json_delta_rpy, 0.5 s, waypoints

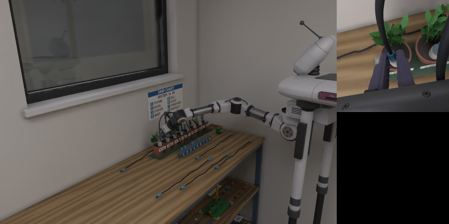R 906 377 1004, 68 14 -72, 21 -98 0, 13. Base. Camera -434 1386 1660, 75 -60 -28, -63 -77 -3

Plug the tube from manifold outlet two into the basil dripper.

{"arm": {"position": {"x": 5.4, "y": 1.9, "z": -2.0}, "rotation": {"roll": 0.1, "pitch": 0.0, "yaw": 0.0}, "grip": 0.00}, "base": {"forward": 0.1, "left": 0.1, "turn_left": 0.0}}
